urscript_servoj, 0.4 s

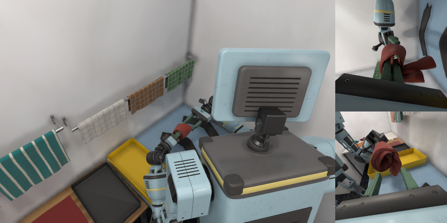R joints 66 -3 -28 63 92 -96 106, 485 85 215, -45 84 -30, 88 47 0, 52. L joints 10 12 6 133 -104 54 17, 427 154 241, 65 -76 -1, 33 29 -90, 4. Torso joints 463. Base. Camera -265 391 1099, 70 -17 -70, -21 -98 2
servoj([1.1598, -0.0548, -0.4802, 1.0984, 1.6102, -1.6699, 1.8427]) # right
rq_move(134) # right
servoj([0.1738, 0.2064, 0.1098, 2.3183, -1.8150, 0.9483, 0.3009]) # left
rq_move(246) # left
set_torso([0.463])
set_base([0.000, 0.000, 0.0000])

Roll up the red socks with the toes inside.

servoj([1.1818, -0.0818, -0.4760, 1.0061, 1.6183, -1.6688, 1.7803]) # right
rq_move(148) # right
servoj([0.1815, 0.1511, 0.1381, 2.3159, -1.8010, 1.0015, 0.7301]) # left
set_base([0.000, 0.000, 0.0002])
